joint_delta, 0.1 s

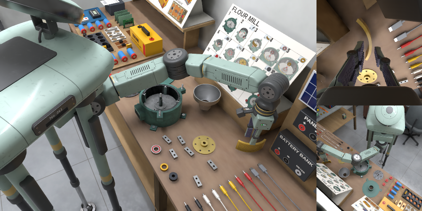R joints 35 103 83 66 81 102 142, 452 -579 887, 0 0 -100, -90 -43 0, 24. Torso joints 552. Base. Camera -224 -598 1651, 59 38 -71, 53 -85 0

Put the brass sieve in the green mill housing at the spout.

R495488507517508485492500
